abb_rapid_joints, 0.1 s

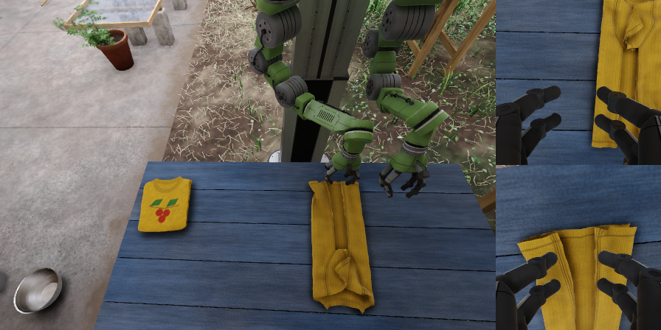R joints -39 -25 80 49 42 -127 -2, 402 51 897, 7 -1 -100, 7 100 0, 46, tips 18 -31 146, 18 30 146, -18 31 146, -18 -30 146. L joints 0 -37 86 71 42 -123 133, 506 196 1001, 37 0 -93, 0 -100 0, 40, tips 19 28 146, 18 -28 147, -18 -28 146, -18 28 146. Torso joints 739. Base. Camera 905 -229 1750, -55 -8 -83, -5 100 -6
T_ROB_R: MoveAbsJ [-39.4,-24.9,80.2,49.0,42.1,-126.8,-2.2], vmax, fine, tool0;
T_ROB_R: g_MoveTo 45.6;
T_ROB_R: Set_thumb [18.3,-31.2,146.5];
T_ROB_R: Set_index [18.4,30.4,146.2];
T_ROB_R: Set_middle [-18.4,30.6,146.3];
T_ROB_R: Set_ring [-18.4,-30.4,146.2];
T_ROB_L: MoveAbsJ [-0.5,-36.7,86.3,71.3,42.2,-122.7,132.7], vmax, fine, tool0;
T_ROB_L: g_MoveTo 40.3;
T_ROB_L: Set_thumb [18.8,28.2,146.5];
T_ROB_L: Set_index [18.4,-28.1,146.5];
T_ROB_L: Set_middle [-18.4,-28.4,146.2];
T_ROB_L: Set_ring [-18.4,28.4,146.1];
Set_torso [739.5];
Set_base [0.0,0.0,0.0];

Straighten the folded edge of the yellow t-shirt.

T_ROB_R: MoveAbsJ [-38.9,-23.5,79.0,48.0,42.1,-126.1,-3.0], vmax, fine, tool0;
T_ROB_R: g_MoveTo 74.6;
T_ROB_R: Set_thumb [18.3,-48.2,146.5];
T_ROB_R: Set_index [18.4,48.4,146.2];
T_ROB_R: Set_middle [-18.4,48.6,146.3];
T_ROB_R: Set_ring [-18.4,-48.5,146.1];
T_ROB_L: g_MoveTo 40.5;
T_ROB_L: Set_thumb [18.8,28.7,146.4];
T_ROB_L: Set_index [18.4,-28.6,146.3];
T_ROB_L: Set_middle [-18.4,-28.7,146.1];
T_ROB_L: Set_ring [-18.4,28.7,146.0];
Set_base [-0.1,0.0,0.0];
